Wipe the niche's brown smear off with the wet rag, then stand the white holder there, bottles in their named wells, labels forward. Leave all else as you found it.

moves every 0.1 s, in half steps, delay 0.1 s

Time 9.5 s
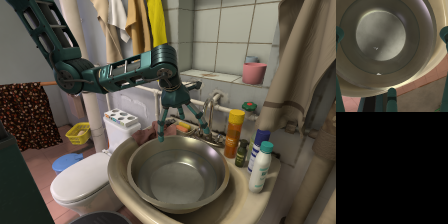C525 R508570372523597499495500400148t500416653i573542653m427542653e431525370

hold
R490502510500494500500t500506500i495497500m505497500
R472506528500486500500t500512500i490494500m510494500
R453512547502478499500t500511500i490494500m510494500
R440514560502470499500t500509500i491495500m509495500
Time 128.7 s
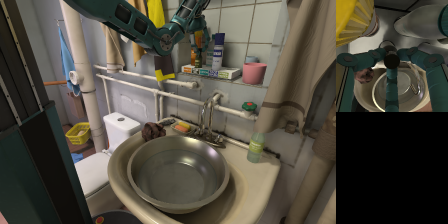C525 R535517465527595517546503411019t500481653i515508652m485509652e488505407

Rt500499500
Rt500498500i501501500m499501500
Rt500498500i502501500m498501500
Rt500495500i504503500m495503500
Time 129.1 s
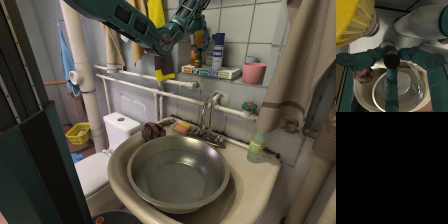C525 R535517465527595517546503411023t500479653i516509652m483510653e488505407

Rt500491500i509505500m491505500
hold
hold
Ri503502500
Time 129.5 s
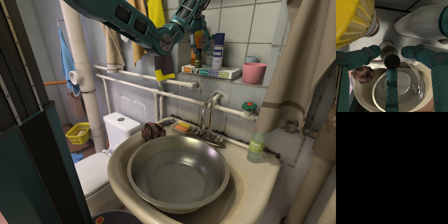C525 R535517465527595517546503411039t500470653i523513652m476514653e488505407

hold
hold
hold
R486482492503500498500t500496499i504502500m496503499
R472462484508500493500t500491499i509505500m491505499
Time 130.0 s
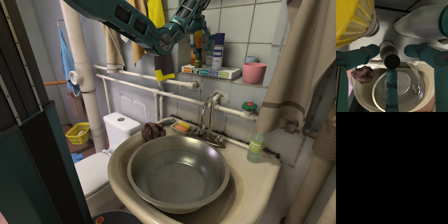C525 R535517465527595517546503411044t500469653i526515652m474515653e488505407

R461448476514500485500t500486500i513507500m487508500
R458450467520500479500t500483500i515509500m485509500
R471474450521504476500t500482500i516509500m484509500
R492504431520508475500t500485500i514508500m486508500
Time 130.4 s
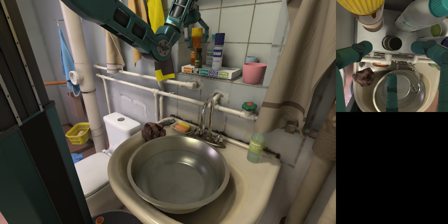C525 R528507461536589527546508412072t500455653i538522652m462522653e485510405

R512534420516512475500
R526552416512512477500m495503500
R532560415512514477500
R530560416512514477500
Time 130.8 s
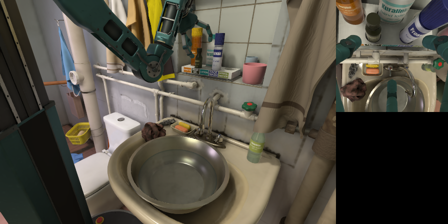C525 R530512445553578534541511410102t500440653i551530652m449530653e478526391

R530562416511514475500
R530560416511514475500
R530560416511514475500
R530560416512514477500
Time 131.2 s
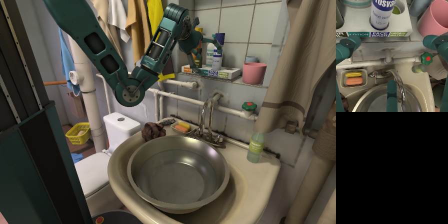C525 R538526425571562534533513407103t500440653i552530652m448530653e458541371

R529562419512514477500
R529562419511514475500
R531562418511514475500
R531560418511514475500
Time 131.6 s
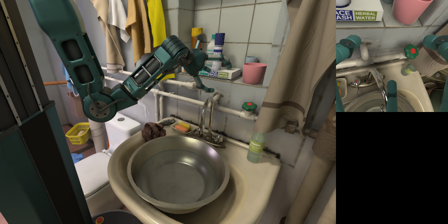C525 R543537410582548532527516405103t500440653i552530652m448530653e445545363

R531560418509514476500
R532564419509514476500
R531568422509514479500
R530572428505514481500
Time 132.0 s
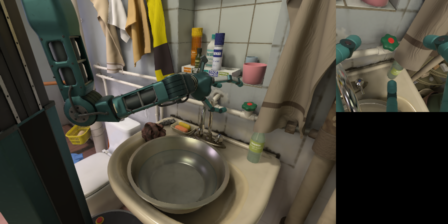C525 R551551390593528525520520404103t500440653i552530652m448530653e436546361

R530578439497514486500
R528586452491514492500
R523594475482512501500
R520598495474512508500
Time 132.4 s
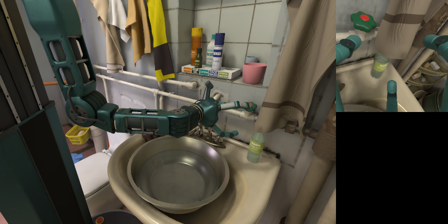C525 R557566378596520517513517402103t500440653i552530652m448530653e439546360

R526590513474510510500
R536576523481508511500
R538550526491504508500
R534528522
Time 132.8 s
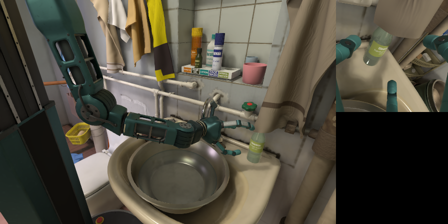C525 R562585379596528506506502400103t500440653i552530652m448530653e447545360

R520512514498500501500
R507502505
hold
hold
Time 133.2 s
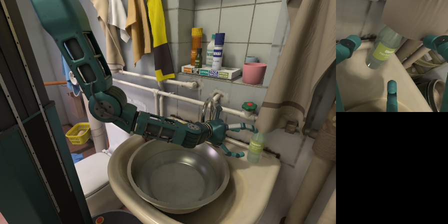C525 R567589383596529505505500400103t500440653i552530652m448530653e453543361

hold
R510514497501500502500t500505500i496498500m504498500
R520526495500500504500t500509500i491495500m509495500
R533524497t500503500i498499500m501499500
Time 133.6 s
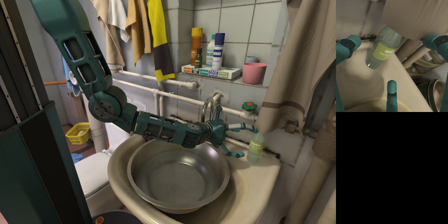C525 R568590382596529505505500400102t500441653i551530652m449530653e455543361

R541514499t500502500i495497500m504497500
R546506504t500510499i485491498m515491498
R546502504t500498500i499499500m501500500
R541500507t500496500i505503500m495503500
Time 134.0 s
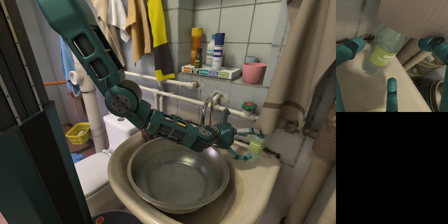C525 R576593382595531505505500400084t500448652i543525652m457525652e467538361

R534500508
R520500507
hold
hold
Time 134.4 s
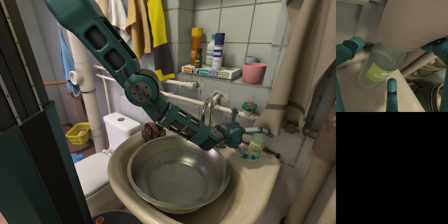C525 R583593383595531505505500400093t500445652i547527652m453527652e479532362

hold
Rt500515500i488493500m511494500
Rt500518501i488493501
Rt500517501i489493501
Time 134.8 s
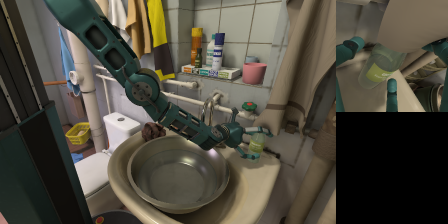C525 R583593383595531505505500400081t500452653i542524652m457525653e480531362

Rt500516500i489494500
Rt500516499i490494500m502499500
Rt500518497m503498500
Rt500520496i491495499m506497500
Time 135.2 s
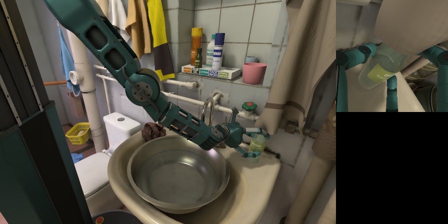C525 R583593384595531505505500400061t500466654i532519653m461523653e480531362

Rt500523493i486492497m508495499
Rt500526490i485491495m511494498
Rm513492497
Rt500526489m515491497
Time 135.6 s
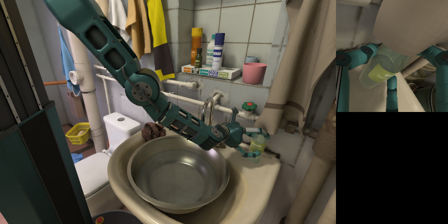C525 R583593384595531505505500400060t500468655i532518654m460523653e479532362

hold
hold
hold
hold
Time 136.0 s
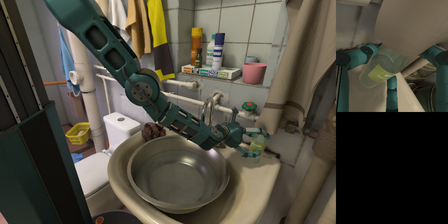C525 R583593383595531505505500400060t500468655i532518654m461523653e479532362

hold
R499496498496498505500
R496486493489498509500
R491484484481500511500
R489486481476500511500
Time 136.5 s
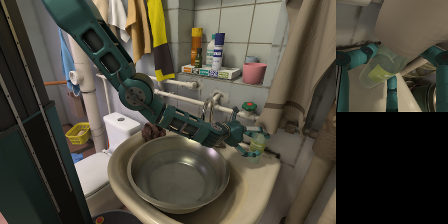C525 R582592383594535504506495400059t500468655i532518654m461523653e475535362

R488490479473500513500
R491492480473500513500
R491496480472500516500
R488498479472502516500
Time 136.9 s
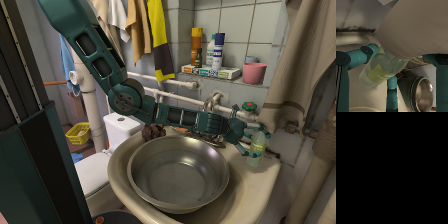C525 R580590378590544496508476403059t500468655i532518654m461523653e467538362

R488500479471502514500
R488504479472500516500
R489504476472500516500
R489504476472500516500
